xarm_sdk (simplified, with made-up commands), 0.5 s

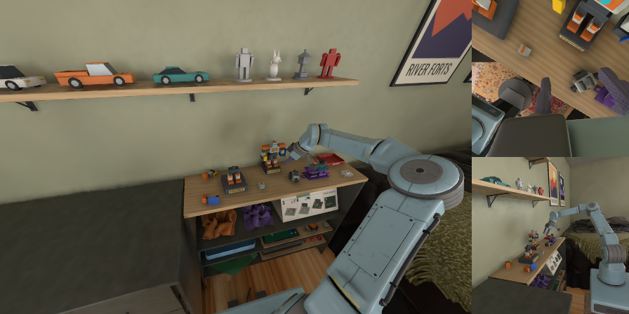R 575 -221 154, 38 30 -88, 68 -74 4, 68. Base. Camera 26 164 587, 81 -20 -55, -23 -97 0
arm.set_servo_cartesian([575.4, -220.9, 154.5, 177.6, -28.8, 43.7])
arm.set_gripper_position(803)
base.move(0.0, 0.0, 0.0)

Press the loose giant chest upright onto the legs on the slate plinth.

arm.set_servo_cartesian([569.9, -310.6, 103.9, 179.1, -29.0, 60.9])
